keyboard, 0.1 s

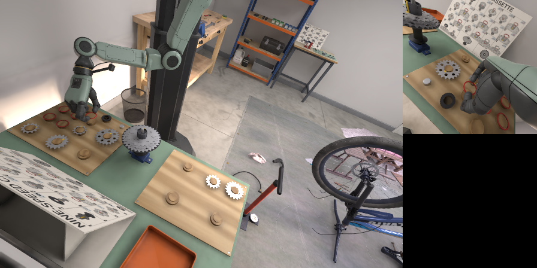R -313 595 599, 19 98 -4, -14 -2 -99, 19, tips 22 29 129, 23 82 130, 8 53 82, -13 49 73. Base. Camera 637, 18 68 71, 97 -26 0

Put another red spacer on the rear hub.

> d16 r12 s9 x2
